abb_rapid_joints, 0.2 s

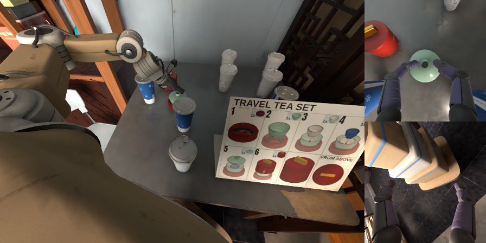R joints 11 65 -30 111 -79 11 150, 172 -283 723, -28 60 -75, 75 -35 -56, 126, tips 0 -74 146, 0 74 147. L joints 88 69 -89 113 -57 -27 -146, 490 397 867, 61 -1 -79, -2 -100 0, 31, tips 0 25 146, 0 -23 146. Torso joints 424. Base. Camera 87 47 1287, 49 39 -78, 62 -78 0
T_ROB_R: MoveAbsJ [11.1,64.9,-30.2,110.9,-78.8,10.8,149.5], vmax, fine, tool0;
T_ROB_R: g_MoveTo 126.1;
T_ROB_R: Set_thumb [0.0,-74.4,146.1];
T_ROB_R: Set_index [0.0,73.7,146.7];
T_ROB_L: MoveAbsJ [87.6,69.3,-89.1,113.2,-57.0,-27.3,-145.7], vmax, fine, tool0;
T_ROB_L: g_MoveTo 31.0;
T_ROB_L: Set_thumb [0.0,24.7,145.9];
T_ROB_L: Set_index [0.0,-22.9,145.8];
Set_torso [424.3];
Set_base [0.0,0.0,0.0];

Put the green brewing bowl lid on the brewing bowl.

T_ROB_R: Set_index [0.0,73.6,146.8];
T_ROB_L: MoveAbsJ [85.3,69.3,-89.9,112.4,-53.9,-28.3,-147.6], vmax, fine, tool0;
T_ROB_L: g_MoveTo 34.0;
T_ROB_L: Set_thumb [0.0,25.5,146.4];
T_ROB_L: Set_index [0.0,-25.1,147.0];
